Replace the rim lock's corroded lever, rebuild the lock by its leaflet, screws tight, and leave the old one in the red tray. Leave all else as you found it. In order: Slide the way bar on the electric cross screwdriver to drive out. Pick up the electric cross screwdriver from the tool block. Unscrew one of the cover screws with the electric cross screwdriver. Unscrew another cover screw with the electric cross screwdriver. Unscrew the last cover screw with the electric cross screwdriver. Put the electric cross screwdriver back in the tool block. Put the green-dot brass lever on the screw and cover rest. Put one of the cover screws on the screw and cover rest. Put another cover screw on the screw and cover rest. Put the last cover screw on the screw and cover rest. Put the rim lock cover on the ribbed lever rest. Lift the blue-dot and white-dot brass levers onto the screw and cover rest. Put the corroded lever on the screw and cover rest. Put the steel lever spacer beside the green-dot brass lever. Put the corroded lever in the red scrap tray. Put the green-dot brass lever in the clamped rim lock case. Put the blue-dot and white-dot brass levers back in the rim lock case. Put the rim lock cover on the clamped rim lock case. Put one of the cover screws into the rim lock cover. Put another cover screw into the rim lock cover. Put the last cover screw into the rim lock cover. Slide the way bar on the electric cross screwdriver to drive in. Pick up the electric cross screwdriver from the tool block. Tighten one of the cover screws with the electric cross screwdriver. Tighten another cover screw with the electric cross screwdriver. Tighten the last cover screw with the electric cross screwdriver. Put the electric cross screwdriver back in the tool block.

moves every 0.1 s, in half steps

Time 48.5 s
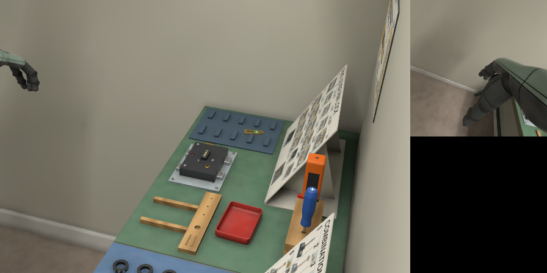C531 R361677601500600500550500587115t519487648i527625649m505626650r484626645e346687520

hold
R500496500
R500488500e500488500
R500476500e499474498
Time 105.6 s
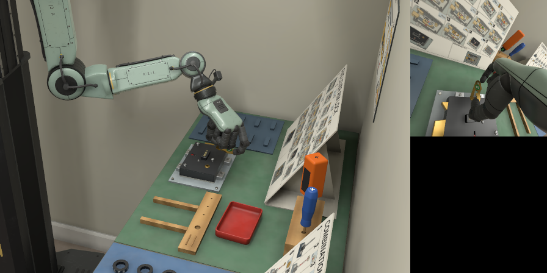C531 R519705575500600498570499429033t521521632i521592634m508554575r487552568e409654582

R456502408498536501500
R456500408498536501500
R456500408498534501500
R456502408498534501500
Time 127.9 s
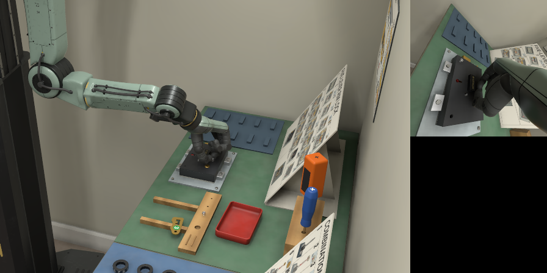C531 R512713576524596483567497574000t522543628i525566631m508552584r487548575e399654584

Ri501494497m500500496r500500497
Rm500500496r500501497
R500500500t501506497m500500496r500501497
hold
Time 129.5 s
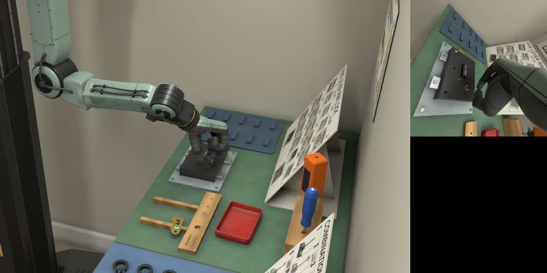C531 R510707562524596483567496574000t522544629i525566631m508554576r487552567e403654583

R493506397
R493510400
R492516407
R493524422
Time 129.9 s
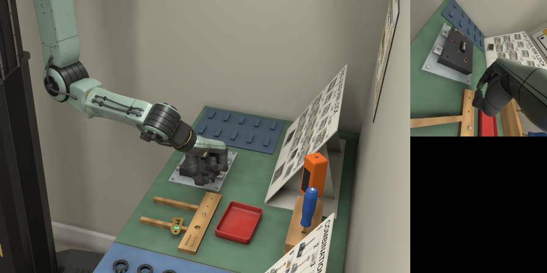C531 R509709540524596483567496574000t522544629i525566631m508554576r487552567e411654578

R495530439
R497532461
R500530478
R500516491
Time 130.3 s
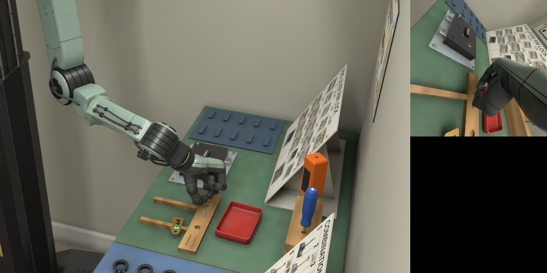C531 R508716531524596483567496574000t522544629i525566631m508554576r487552567e416653573

R499504498
hold
hold
R499504503
R499506503
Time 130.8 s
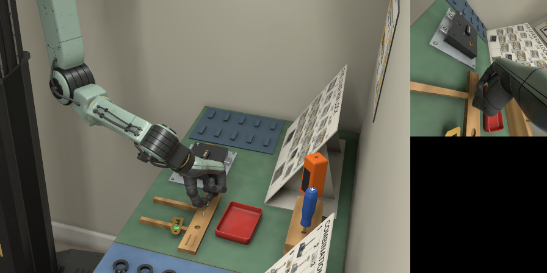C531 R508717530524596483567497574000t522544629i525566631m508554576r487552567e415653573

R501504502
hold
R500502500
hold
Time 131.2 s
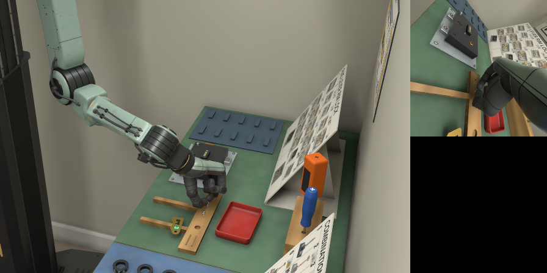C531 R508718531524596483567497574000t522544629i525566631m508554576r487552567e415653573

hold
R499500498
hold
R500502500
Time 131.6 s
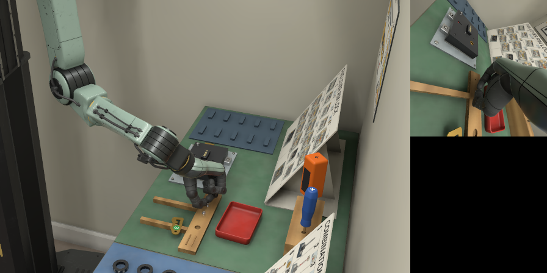C531 R508718530524596483567497574000t522544629i525566631m508554576r487552567e416653573

hold
hold
hold
R500504500
R500506500t501505498i501496498
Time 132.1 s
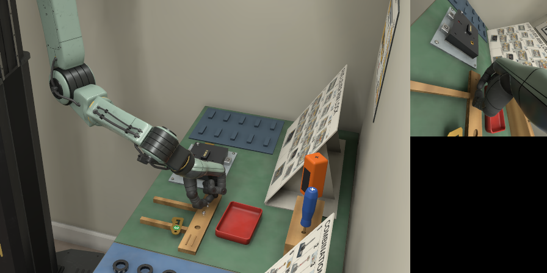C531 R508719530524596483567497574000t522544629i525566631m508554576r487552567e416653573

Rt500502499i500498499
Rt500499500i500501500
hold
Rt500498500
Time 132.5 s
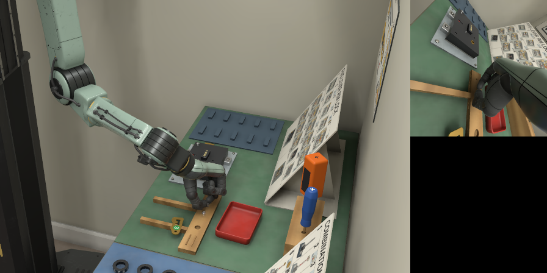C531 R508719530524596483567497574000t522543629i525566631m508554576r487552567e416653573

Rt500496500i499505500m500499505r500498504
Rt500495500i499507500m500498509r500497507
Rt500497500m500498509r500497508
Rt500499500m500500507r500499507
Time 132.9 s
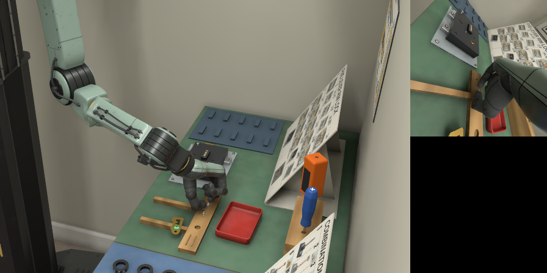C531 R508719530524596483567497574004t522539629i524572631m508552583r487549573e416653573

Rm500500505r500500505
Rr500500503
hold
Rr500500501
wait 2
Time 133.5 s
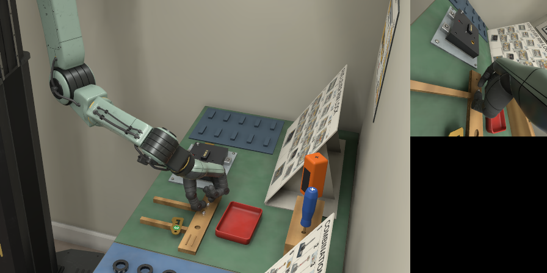C531 R508719530524596483567497574005t522538629i524573631m508552589r487549580e416653573

R500490500
R499476503
R498458517500496500500
R495448539500492500500i500501499
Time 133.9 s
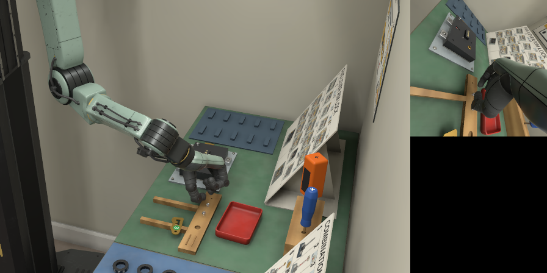C531 R508712533524596483566497575005t522538629i524574631m508552589r487549580e415654574

R492462567500486500500
R490482593500478500500
R488492606500476500500
R488492606502476499500
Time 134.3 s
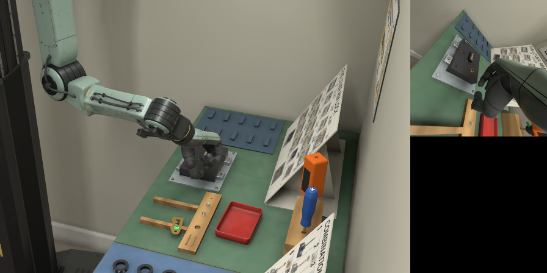C531 R505708553526595486553498584006t522538629i524574630m508552589r487549580e408654580

R488492606502474499500
R489494608502474499500
R489494608502476499500
R488494606503476501500
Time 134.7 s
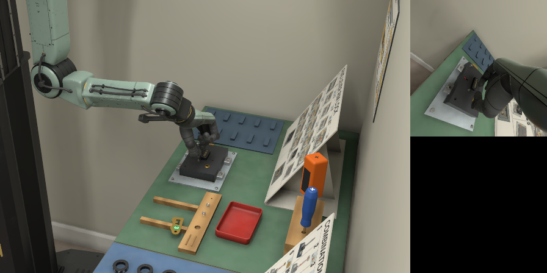C531 R503706574528595490539498592006t522539629i524574630m508552589r487549580e401654584

R490492605503476501500
R490494600502476499500
R493506576504482498500
R495516546504488500500
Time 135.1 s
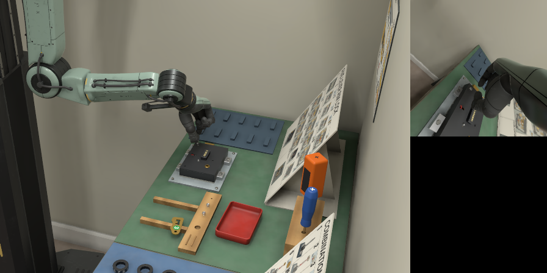C531 R501706596529596495523498597006t522539629i524574630m508552589r487549580e398654583

R498512522
R501504506502498499500
hold
R500500500
hold
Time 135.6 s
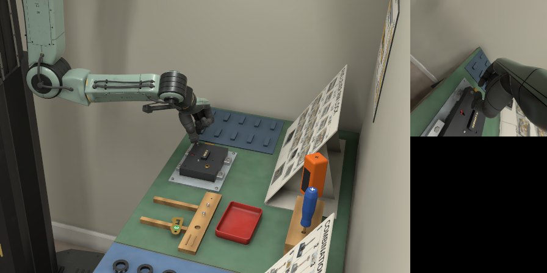C531 R501707598529596497521497598006t522539629i524574630m508552589r487549580e398654583

hold
R500516500
R500530500
R500530500
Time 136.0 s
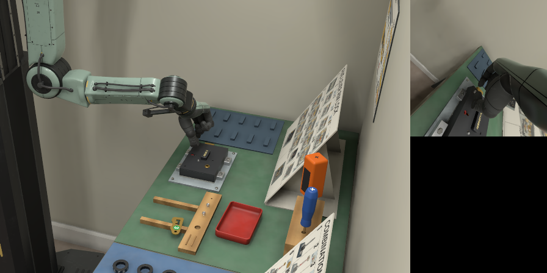C531 R501711598529596497521497598006t522539629i524574630m508552589r487549580e398654583

R500520500
R499510498
hold
R500500500
Rt500502500i500499500
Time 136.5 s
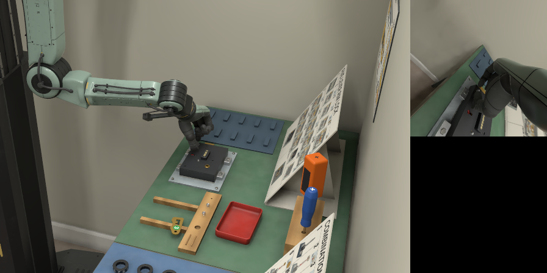C531 R501713597529596497521497598006t522539629i524574630m508552589r487549580e398654583

Rt500505500i500496500
hold
Ri500496500
Rt500502500i500496500
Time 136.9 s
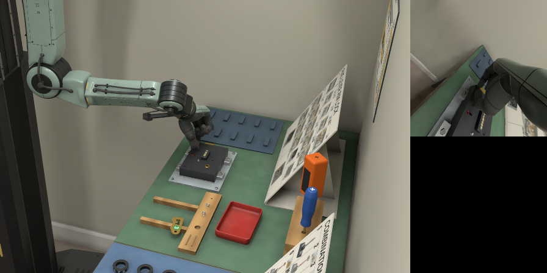C531 R501713597529596497521497598000t522543629i524571630m508552589r487549580e398654583

Rt500503500i500496500
Rt500503500i500495500
Rt500498500i500495500
Rt500500499i500500499
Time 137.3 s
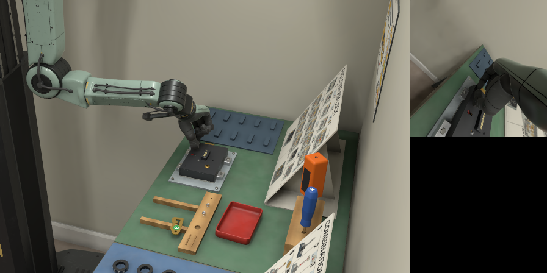C531 R501713597529595497521497598000t522544629i525566631m508552589r487549580e398654583

Rt501503498i501498498m500500499r500500499
Rt501506497i501497497m500500496r500500496
Rt501507497i501495498
Rm500500496r500500496
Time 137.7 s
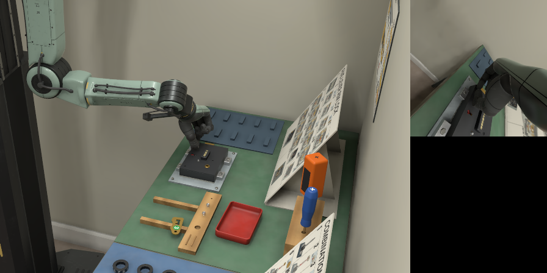C531 R501713597529596497521497598000t522544628i525566630m508552586r487549576e398654583

Rm500500496r500500497
Rm500500496r500500497
Rm500500496r500501497
hold
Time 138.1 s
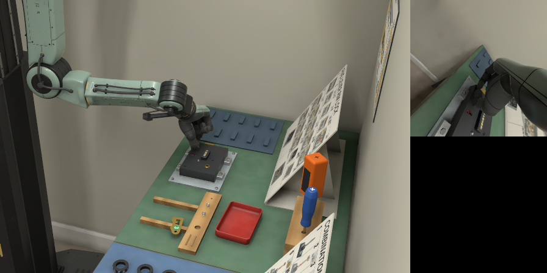C531 R501713597529596497521497598000t522544629i525566630m508552582r487549573e398654583

Rm500500496r500501497
R500500500
R500498500m500501497r500501497
hold
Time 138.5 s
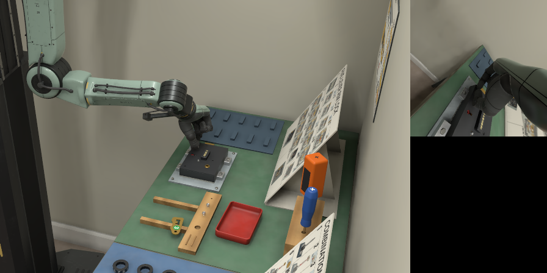C531 R501713597529596497521497598000t522544629i525566631m508553577r487550569e398654583

hold
R500496500
R500494500
R500488500
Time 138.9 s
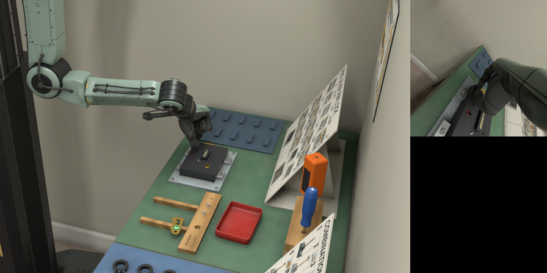C531 R501713597529596497521497598000t522544629i525566631m508553576r487551568e398654583

R501480497
R502472483500506500500t501505498i501496498m500501500r500501499
R505472461500512500500
R511484435500518500500
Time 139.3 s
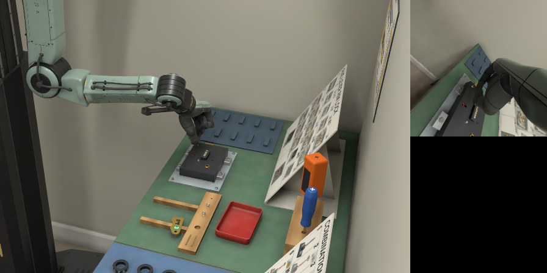C531 R502707591529595495527497596000t523548627i526563629m508554576r487552567e398654584

R510496450500514500500
R503500480
hold
Rt500503499i500497499m500500499
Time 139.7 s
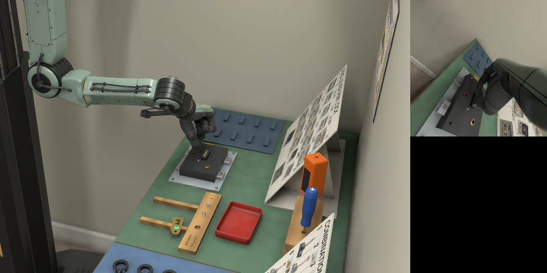C531 R502707586529595494531496595000t523548627i526563629m508554576r487552567e399654584

Rt500500501i500500501
R499496507500498500500t500498501i500501501m500499501r500499502
R497490520500494500500t500495501i499506501m500499507r500498506
R494488537500490500500t500492501i499509500m500497510r500496509
